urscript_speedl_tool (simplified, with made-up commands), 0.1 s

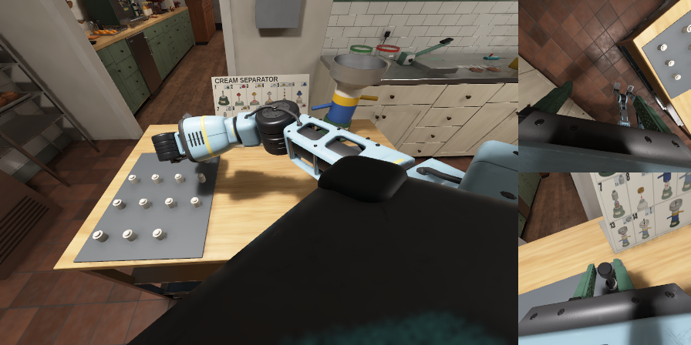R -227 424 543, 11 57 82, 99 -1 -12, 32. L -566 213 -43, 0 100 0, 77 0 64, 110. Base. Head -40 48. Camera 1374, 0 74 67, 100 0 0

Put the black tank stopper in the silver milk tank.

right: speedl(in_tool([0.000, 0.000, 0.000, 0.00, 0.00, 0.00]), a=5)
right: rq_move(214)
left: speedl(in_tool([0.000, 0.000, 0.000, 0.00, 0.00, 0.00]), a=5)
left: rq_move(0)
set_base([0.000, 0.000, 0.00])
set_head([0.00, 0.00])
